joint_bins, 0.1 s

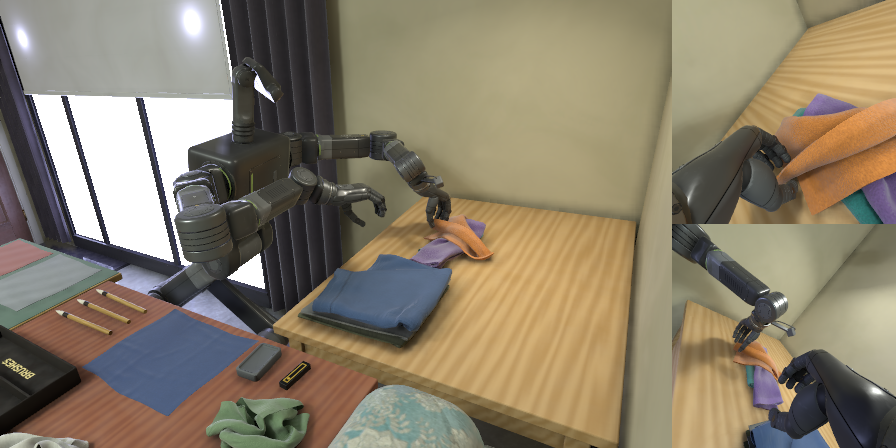R joints 106 47 -91 135 -142 47 -114, 451 -8 937, 33 34 -88, 62 63 47, 36, tips 15 21 124, 21 72 125, 4 73 125, -12 73 121, -27 76 109. L joints 94 43 -85 100 53 -106 112, 560 264 822, -2 -3 -100, -51 -86 3, 26, tips 15 -26 124, 21 -67 125, 4 -68 125, -12 -69 121, -28 -69 110. Torso joints 171. Base. Camera 916 -1047 1413, -44 81 -40, 89 45 -7

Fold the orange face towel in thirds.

128 128 128 128 128 128 128 97 128 128 128 128 128 128 128 128 128 128 128 128 128 128 128 128 128 128 128 128 128 128 51 128 127 128 128 130 128 128 129 128 128 130 128 128 131 128 128 128 128 128
